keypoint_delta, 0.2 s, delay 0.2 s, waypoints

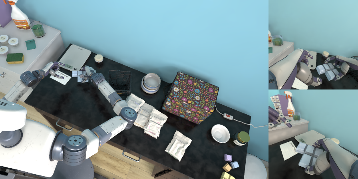R -257 1198 745, -55 83 6, -10 -14 99, 72, tips 15 3 125, 24 90 125, 7 91 125, -10 41 58, -22 41 53. L -376 1113 722, 71 69 17, 5 19 -98, 52, tips 15 -1 124, 15 -93 126, 6 -43 75, -10 -40 66, -22 -39 60. Base. Camera 1290, 8 88 48, 100 -9 0

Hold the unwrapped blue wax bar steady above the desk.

R491476462473487537486478508t502535496i499483499m499483498r500501498l500501498 L515511503498505496498502505t500500500i500500500m500500500r500500501l500500500 B500500500
